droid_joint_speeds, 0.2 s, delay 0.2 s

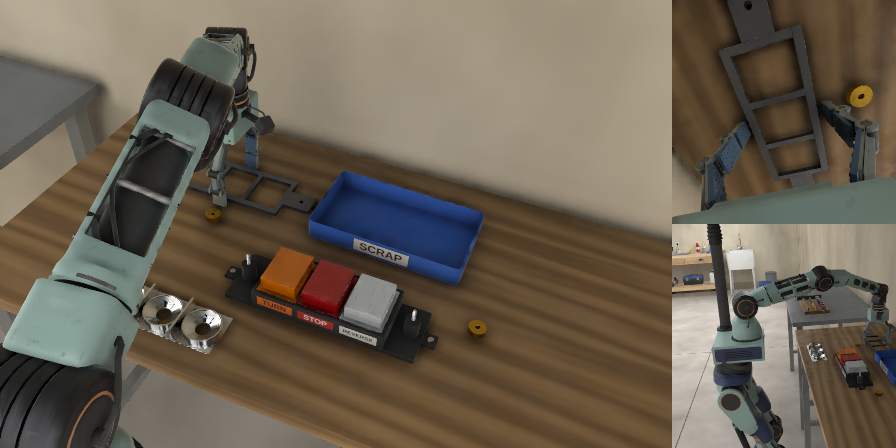R joints -7 72 25 43 -24 68 -64, 689 192 872, 0 1 -100, -100 1 0, 113. Torso joints 397. Base. Camera -139 -317 1660, 69 25 -68, 38 -93 4

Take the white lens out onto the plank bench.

[0.01, -0.31, 0.03, -0.07, 0.07, 0.38, -0.05, 0.18, 0.000, 0.000, 0.000, 0.00]
